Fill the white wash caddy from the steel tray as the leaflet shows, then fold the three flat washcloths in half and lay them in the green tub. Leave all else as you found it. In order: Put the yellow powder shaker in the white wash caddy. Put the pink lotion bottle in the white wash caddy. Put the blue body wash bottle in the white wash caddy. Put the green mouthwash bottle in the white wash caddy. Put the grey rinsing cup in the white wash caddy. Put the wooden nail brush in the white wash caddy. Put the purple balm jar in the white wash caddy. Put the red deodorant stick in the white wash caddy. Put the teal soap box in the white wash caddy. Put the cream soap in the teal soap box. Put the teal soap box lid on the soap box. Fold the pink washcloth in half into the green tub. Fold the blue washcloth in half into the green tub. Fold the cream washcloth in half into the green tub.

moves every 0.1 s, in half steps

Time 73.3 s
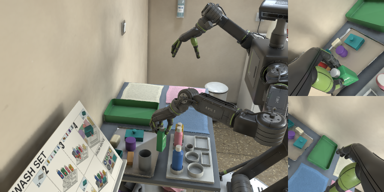C528 R551607553500600500401500516096t515488623i521606624m504606625r487607622l472604602e594569624 L520667480501600499593499464023t515473625i524436626m507435625r490457556l478459551e599619421

L518496498500464500500
L523496499499468499500
L530498497500472497500
L541500494501480499500
L551502490
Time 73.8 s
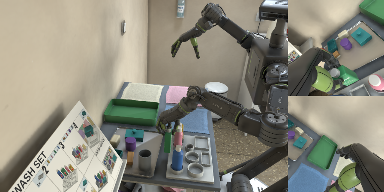C528 R551607553500600500401500516096t515488623i521606624m504606625r487607622l472604602e594569624 L528667478501600500599499488023t515473625i524436626m507435625r490457556l478459551e602618419

L553504489
L546506491
L535508494
L523510499
L513508501
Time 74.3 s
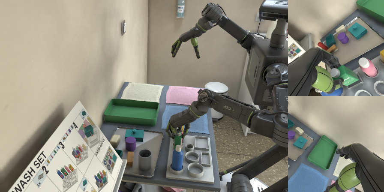C528 R551607553500600500401500516096t515488623i521606624m504606625r487607622l472604602e594569624 L537670476501600500599499488023t515473625i524436626m507435625r490457556l478459551e610615415

hold
hold
hold
L503500500
L503504500501500501500
L503510500503498503500
